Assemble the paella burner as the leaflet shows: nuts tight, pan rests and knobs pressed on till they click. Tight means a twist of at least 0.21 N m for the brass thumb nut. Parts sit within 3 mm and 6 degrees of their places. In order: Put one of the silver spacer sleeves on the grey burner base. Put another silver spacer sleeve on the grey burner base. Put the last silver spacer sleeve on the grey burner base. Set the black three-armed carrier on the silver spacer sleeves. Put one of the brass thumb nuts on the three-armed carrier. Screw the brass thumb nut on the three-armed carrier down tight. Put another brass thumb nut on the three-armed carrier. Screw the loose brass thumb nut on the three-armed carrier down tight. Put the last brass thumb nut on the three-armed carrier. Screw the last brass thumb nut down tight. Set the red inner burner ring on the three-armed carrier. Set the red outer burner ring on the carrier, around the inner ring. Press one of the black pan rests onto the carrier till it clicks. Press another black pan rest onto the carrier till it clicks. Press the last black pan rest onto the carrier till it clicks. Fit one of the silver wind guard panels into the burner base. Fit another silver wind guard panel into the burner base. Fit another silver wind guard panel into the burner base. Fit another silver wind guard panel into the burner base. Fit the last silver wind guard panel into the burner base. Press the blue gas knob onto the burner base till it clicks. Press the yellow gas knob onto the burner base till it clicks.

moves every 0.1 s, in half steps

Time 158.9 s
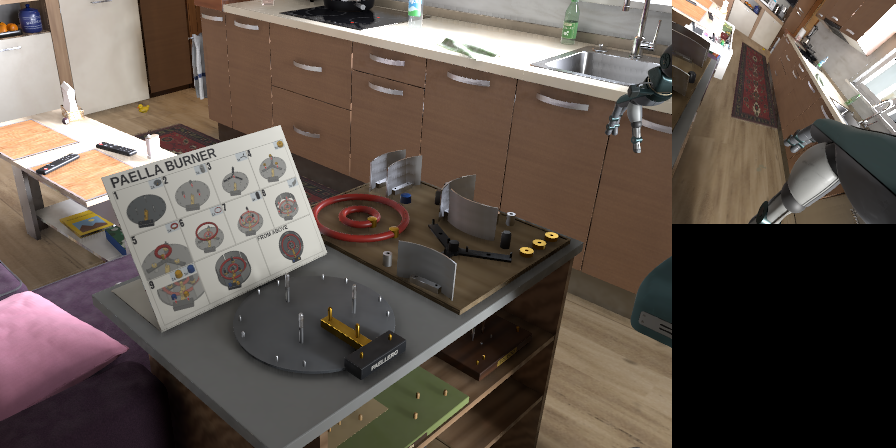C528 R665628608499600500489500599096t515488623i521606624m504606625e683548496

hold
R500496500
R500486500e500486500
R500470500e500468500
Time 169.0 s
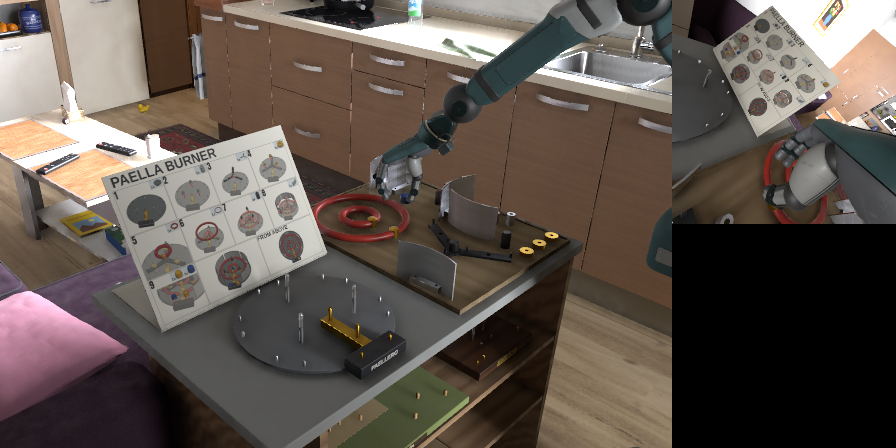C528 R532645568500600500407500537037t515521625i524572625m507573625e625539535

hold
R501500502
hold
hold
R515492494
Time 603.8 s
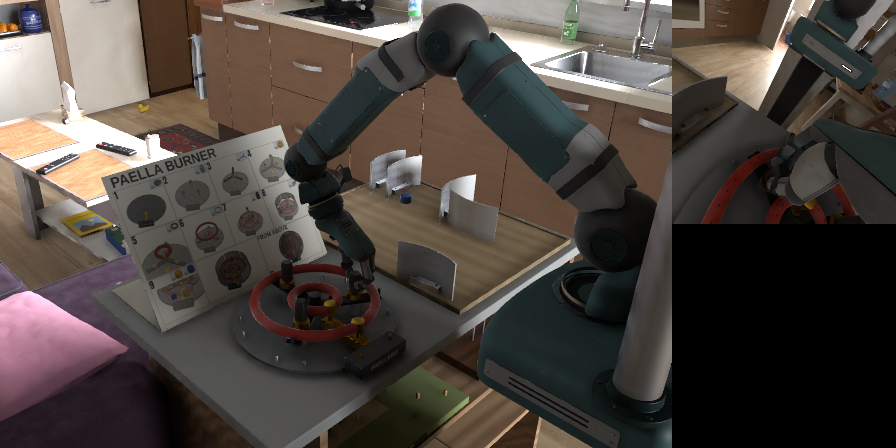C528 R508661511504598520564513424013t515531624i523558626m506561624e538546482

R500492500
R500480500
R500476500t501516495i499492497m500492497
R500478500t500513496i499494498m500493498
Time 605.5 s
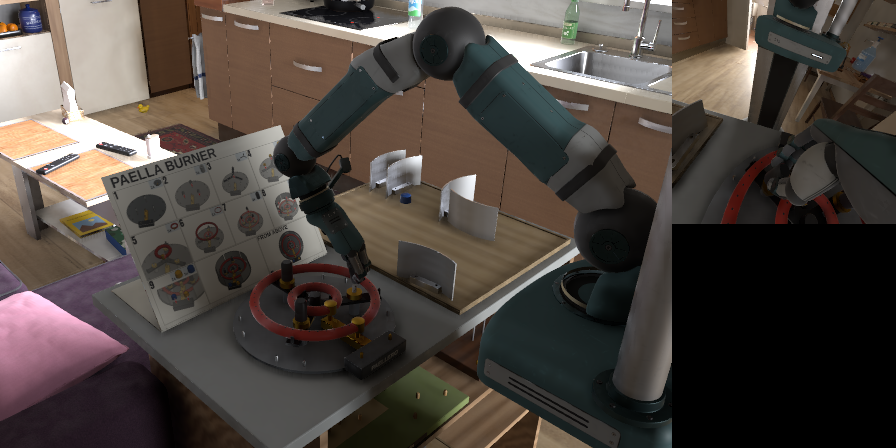C528 R508656511522594527545515412014t514531624i524558626m507562625e536547481

hold
hold
R500502500
R500506500
R500510500
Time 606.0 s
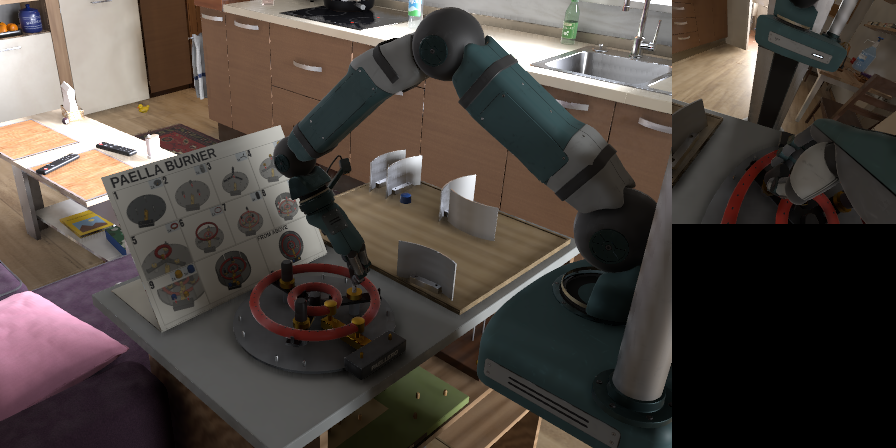C528 R507657511522594527545515412014t514531624i524558626m507562625e536548482

R500510500
R500510500
R500514500t502514496i499493498m499492497
R500500500t502517494i498492497m499491496
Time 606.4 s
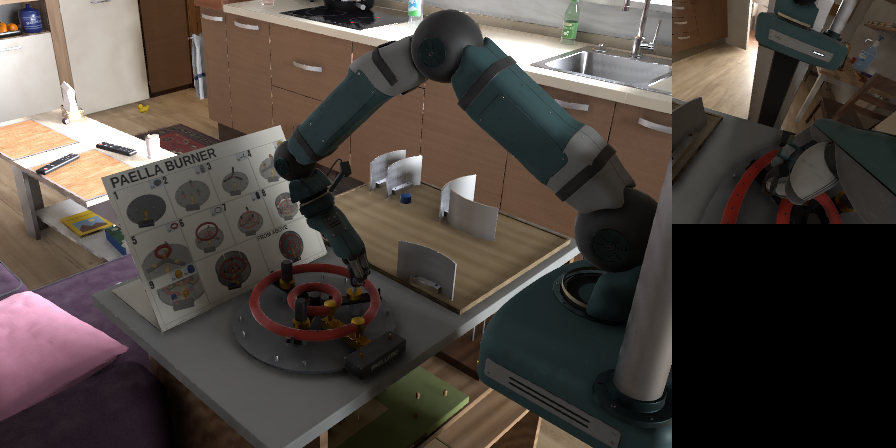C528 R508658511522594527545515412013t515531625i524558626m507561625e535548482

Rt502519493
R499498502
Ri498491497
hold
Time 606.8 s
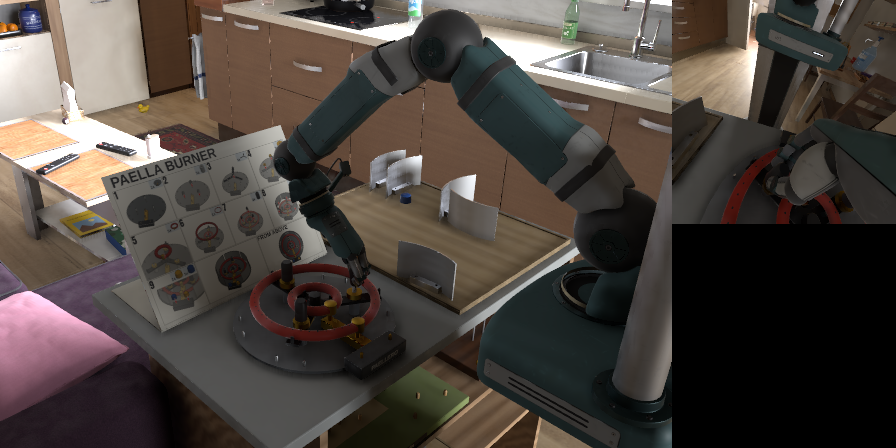C528 R507658511522594527545515412013t516532624i524559626m506561625e536548482

hold
R500498500t501514495i499492497m500492497
R500496500t500512496i499493497m500493497
R500496500
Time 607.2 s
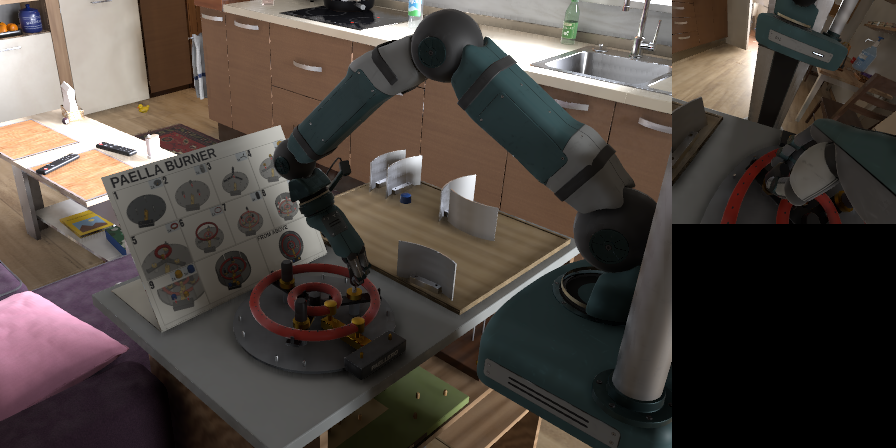C528 R507658511522594527545515412013t515531624i524558625m506561625e536548482

Rt500513496i499494498
hold
hold
hold
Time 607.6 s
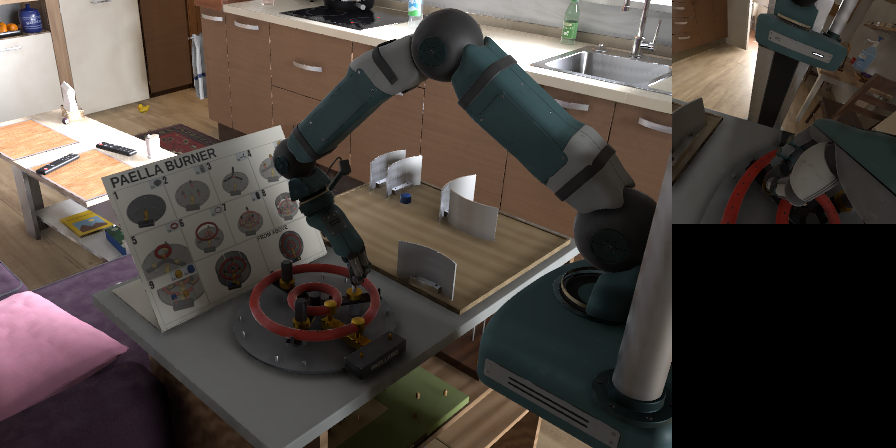C528 R507657511522594527545515412013t515531624i525558625m506561625e536548482

R500504500
R499506502
R499508502
R499508502
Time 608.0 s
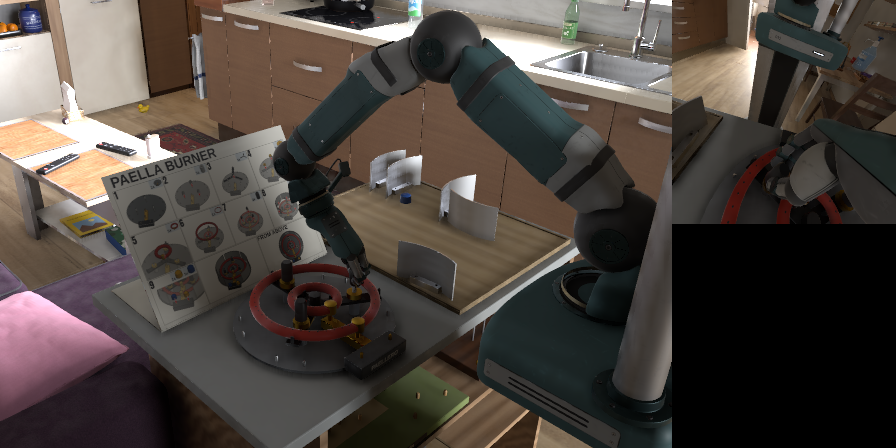C528 R507658511522594527545515412013t515531624i525558625m506561624e535549482

R499512502t501514496i498494498
R500500500t501517495i498493498m500492497
hold
hold
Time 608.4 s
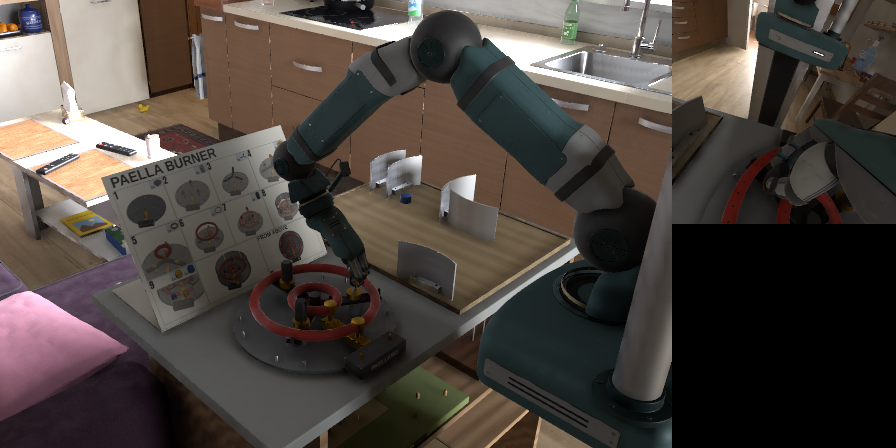C528 R507658511522594527545515412013t516531624i524558626m507561625e535549482

R500500500i498492497
hold
hold
R501496503494494501500t500513496i498494498m499493497
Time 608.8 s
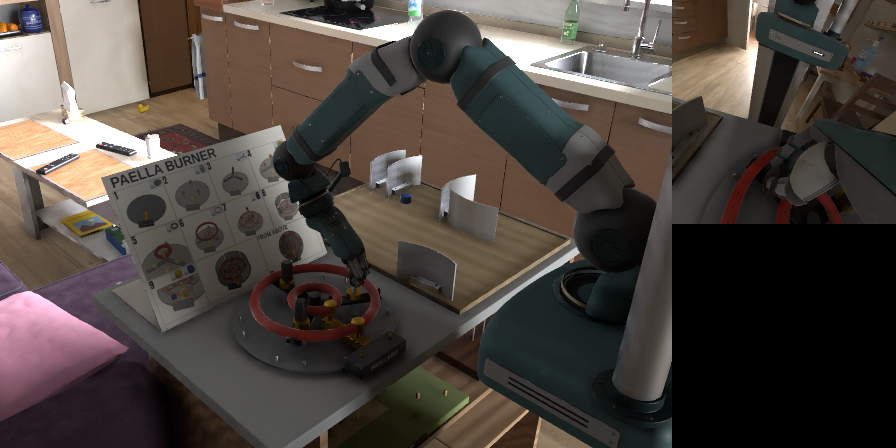C528 R507658511522594527545515412013t515531624i524558625m507561625e535549482

R501492503491486503500
R501490503485478505500
R502492501483474508500i499494498
R502496501481474507500
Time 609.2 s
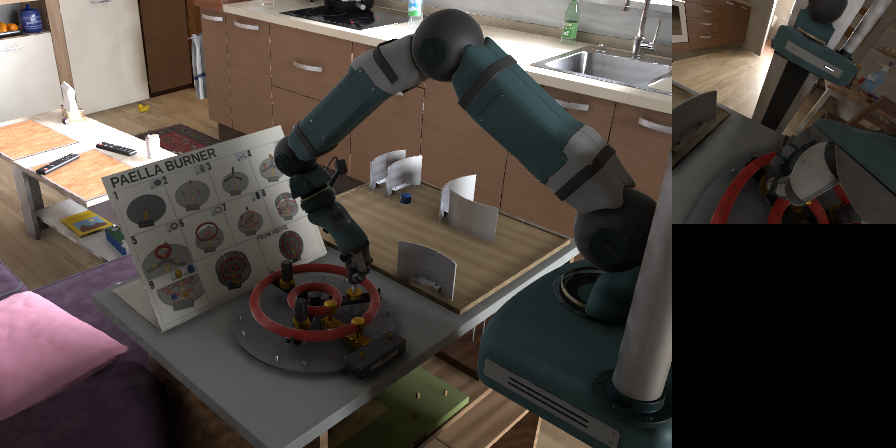C528 R507657512513597519559508419013t515531624i524558626m506561625e536548482

R503500499483476508500
R502502501489484505500
R500500500
hold
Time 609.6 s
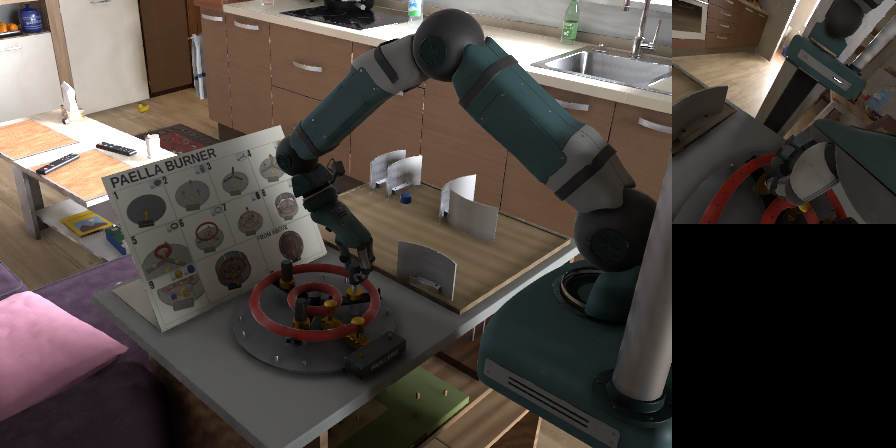C528 R507657512509599514566504425013t515531624i524558626m506561625e536548483

hold
R500502500
R501504498
R501506498
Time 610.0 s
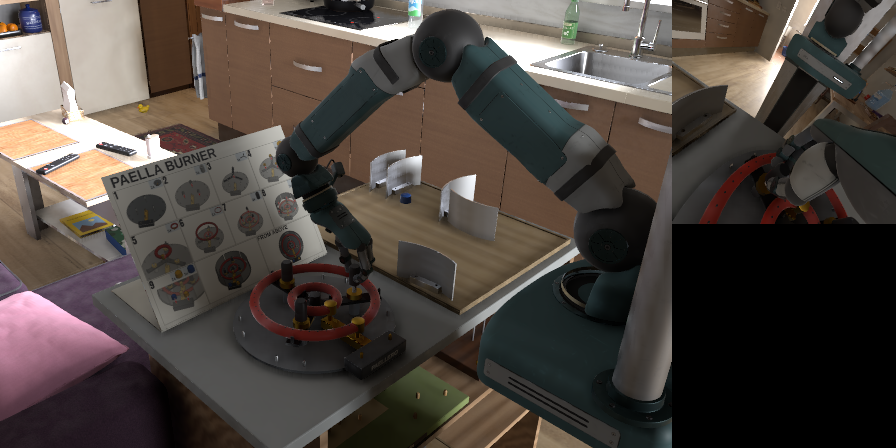C528 R507657511509599514566504425013t515531624i524558626m506561625e536548483

R500508500
R500508500
R500510500
R500510500
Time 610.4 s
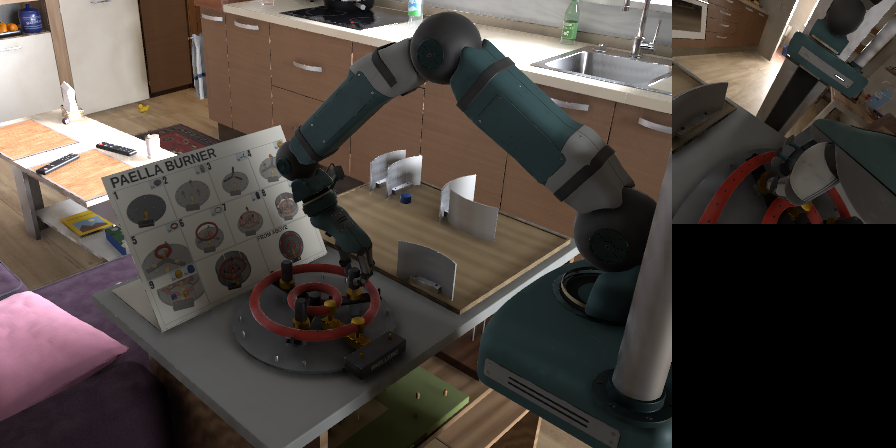C528 R507659511509599514566504425013t515531624i524558626m506561625e536549483

R500510500
R502510501
R502510501
R500508500
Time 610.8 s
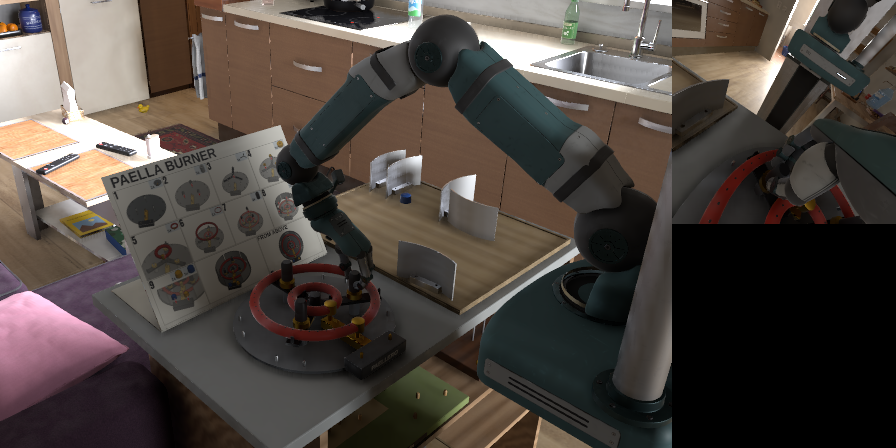C528 R507661511509599514566504425013t515531624i524558625m506561624e535550484

Rt500514496i498493498
R500500500t500517494i498492497m500492497
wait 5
Rt500511497i499495498m500495498
R498500499t500503500i500499500m500499500
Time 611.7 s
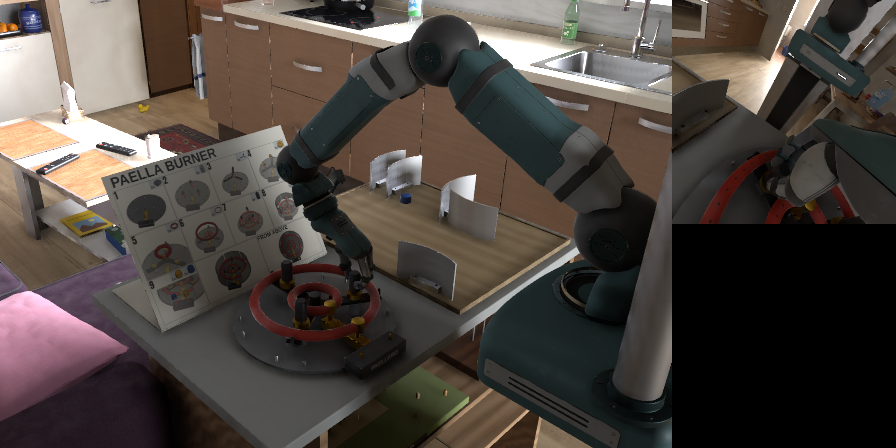C528 R508661511509599514566504425014t515531624i524558625m506561624e535550484

Rt500499500i500502500m500502500
Rt500497500i500504500m500504500
Rt500494500i500509500m500507500
Rt500490500i500513500m500509501
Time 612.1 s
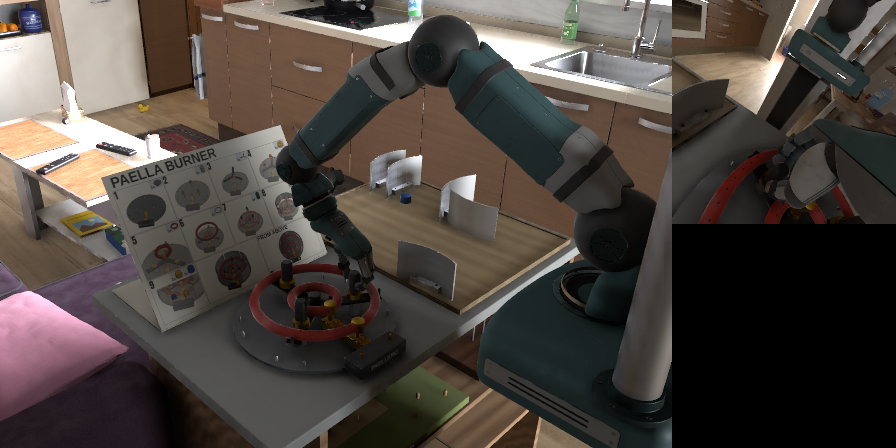C528 R507661511509599514566504425025t515526624i524565626m506567625e535550484

Rt500495500i500510500m500506501
Ri500504500
Rm500501500
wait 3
R500476500
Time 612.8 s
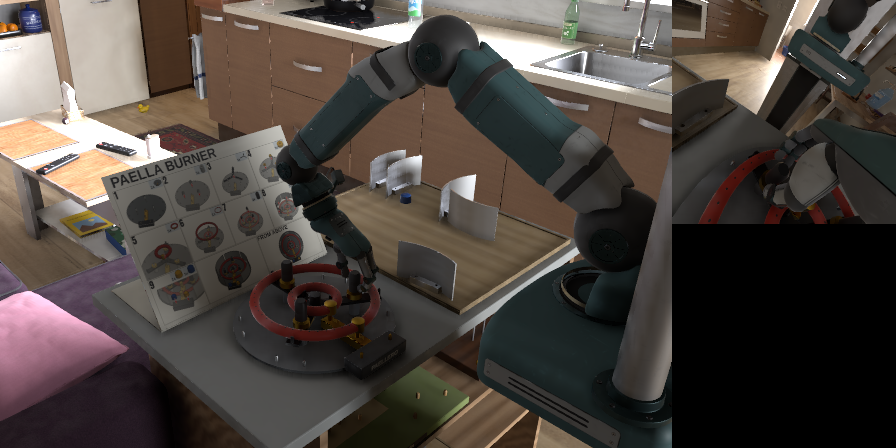C528 R507661511509599514566504425034t515522624i524571626m506571625e535550484

R500454500
R503440499
R502442501
R500462500498500499500
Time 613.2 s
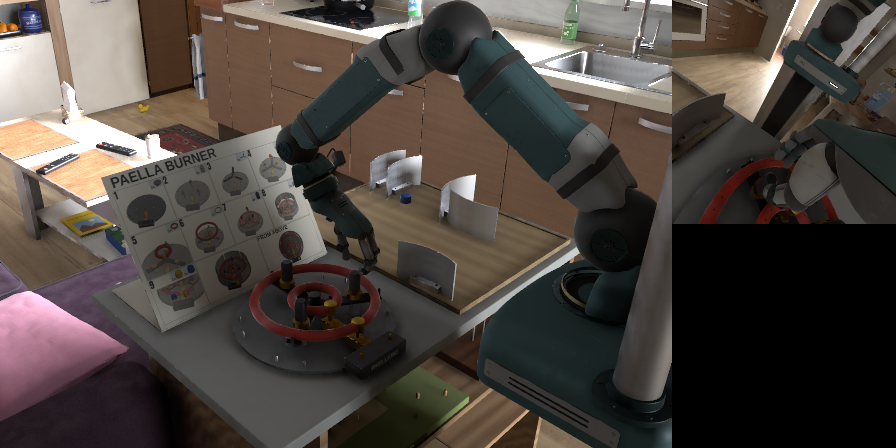C528 R507650511509599514566505425034t515522624i524571626m506571625e539545481

R500486500
hold
hold
hold
Rt500496501i500505501m500502500
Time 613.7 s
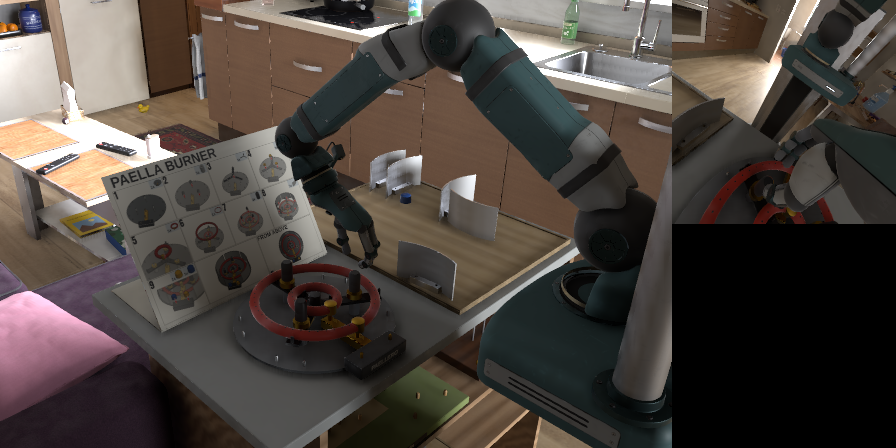C528 R508648511510599513566504425034t515522624i524571626m506571625e539544481

Rt500486502i499516502m500511502
Rt500475501i498525501m499523502
Rt500472498i497525498m498529500
Rt500480497i498518496m498523498
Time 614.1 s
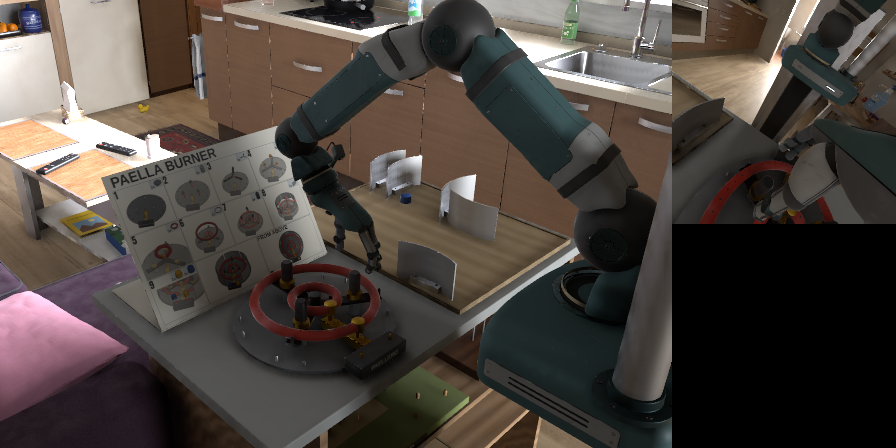C528 R507648511510599513566504425073t515503626i523593628m506588628e539544481

hold
hold
hold
R506480506500502500500
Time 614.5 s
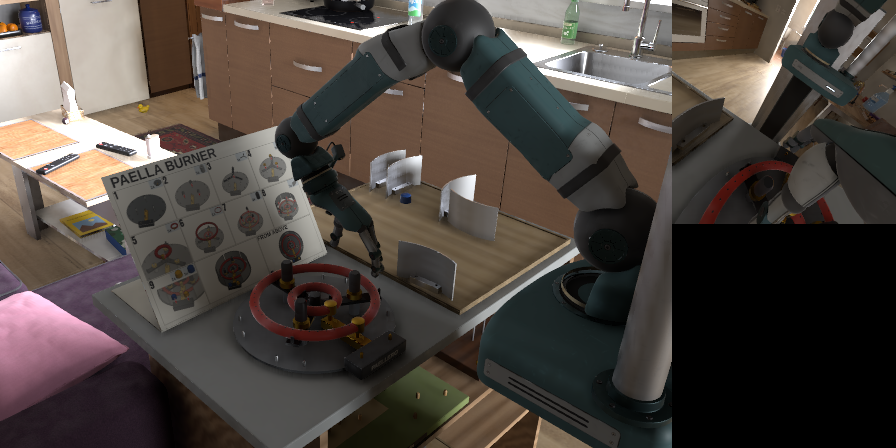C528 R507649511510599513566504425096t515489623i521602625m504606625e539544481

R513462516502506501500i500502500
R532464535506518502500t500501501m500498500
R549480556511528502500t500504501i500498500m500495500
R559494570514536504500
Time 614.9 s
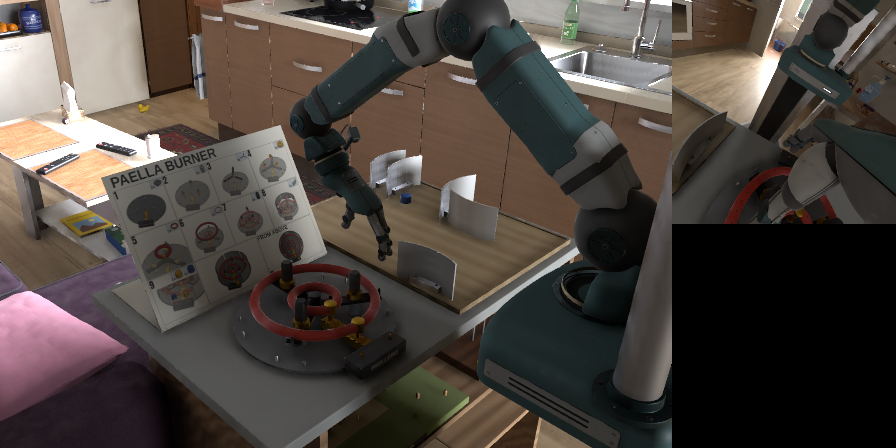C528 R514642519510598516556508418096t515489623i521603625m504604625e545540483

R565498576517540504500t501506502i500495501m500499500
R565500576519544503500t501505501i500496500m500496500
R565500576521546504500i500495500m500495500
R563500575522546503500t500501499i500496500
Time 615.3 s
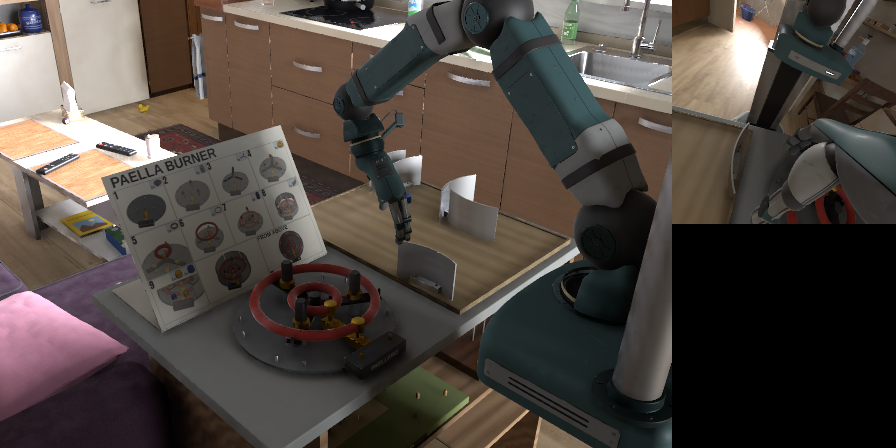C528 R528642536514596526528521406086t516496625i521596626m504599625e555538489

R563500575524546504500t499507499i500496500m500490500
R562502577524548504500t499509500i500496500m500495500
R560502576524548504500t500508500i500491500m500491500
R562500577524548504500t500504500i500496500m500495500
